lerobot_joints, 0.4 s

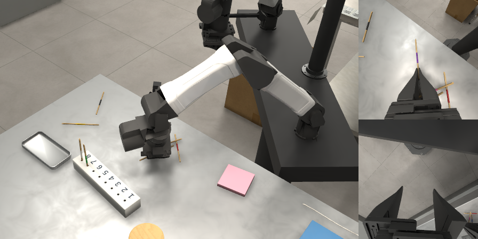R joints 53 32 68 79 92 50, 270 27 106, 4 0 -100, -5 100 0, 75. L joints -16 48 72 65 58 78, 510 301 19, 7 -52 -85, -99 -10 -2, 3. Camera 499 1192 885, -5 -73 -68, -100 4 4
{"right_j1.pos": 53.1, "right_j2.pos": 31.6, "right_j3.pos": 68.3, "right_j4.pos": 78.8, "right_j5.pos": 91.8, "right_j6.pos": 50.2, "right_grip.pos": 100, "left_j1.pos": -16.4, "left_j2.pos": 48.4, "left_j3.pos": 71.9, "left_j4.pos": 64.9, "left_j5.pos": 58.4, "left_j6.pos": 77.6, "left_grip.pos": 4}

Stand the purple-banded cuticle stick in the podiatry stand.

{"right_j1.pos": 53.1, "right_j2.pos": 31.6, "right_j3.pos": 68.3, "right_j4.pos": 78.8, "right_j5.pos": 91.8, "right_j6.pos": 50.2, "right_grip.pos": 100, "left_j1.pos": -16.0, "left_j2.pos": 44.9, "left_j3.pos": 64.1, "left_j4.pos": 63.1, "left_j5.pos": 66.9, "left_j6.pos": 62.9, "left_grip.pos": 0}
